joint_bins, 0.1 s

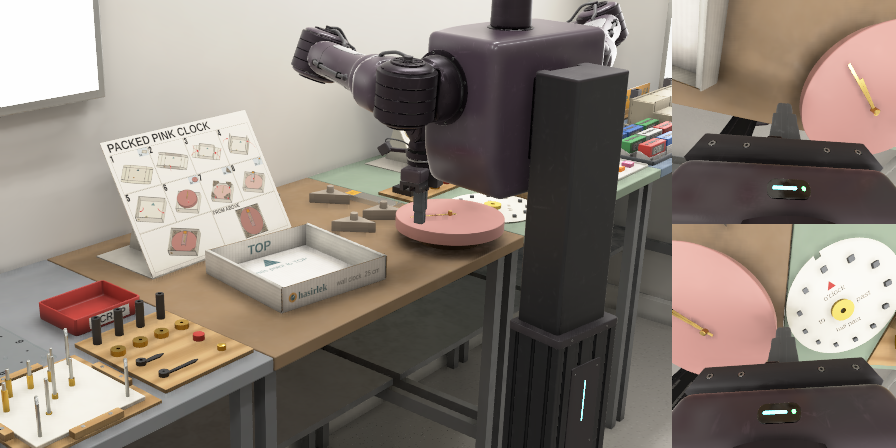R joints 106 63 -126 97 -68 5 -78, 463 -373 104, 0 -1 -100, 34 -94 0, 0. L joints 95 -7 -109 92 -70 4 28, 362 -95 98, 0 0 -100, 34 -94 0, 0. Torso joints 821. Base. Camera -1102 1331 802, 73 -60 -33, -63 -78 1

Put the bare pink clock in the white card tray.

128 128 128 129 128 128 129 1 128 129 128 130 128 127 128 0 128 128 128 128
